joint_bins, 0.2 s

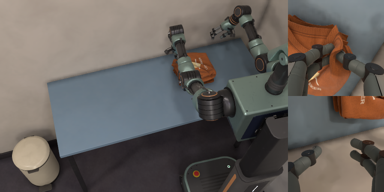R joints 53 -8 55 15 -95 -83, 698 -84 188, 19 35 -92, -6 94 34, 49, tips 0 -34 146, 12 33 147, -12 33 147. L joints 50 -4 49 4 -101 -162, 645 170 102, -4 -12 -99, 97 24 -6, 2, tips 0 8 142, 12 -10 145, -12 -12 145. Torso joints 751. Base. Camera -533 661 1616, 53 -13 -84, -22 -97 1

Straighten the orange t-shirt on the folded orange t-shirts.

128 128 128 128 128 128 100 128 128 128 128 128 128 128 128 128 125 128 134 128 125 128 0 128 128 128 128 128 128 128 128 128 128 128 128 128
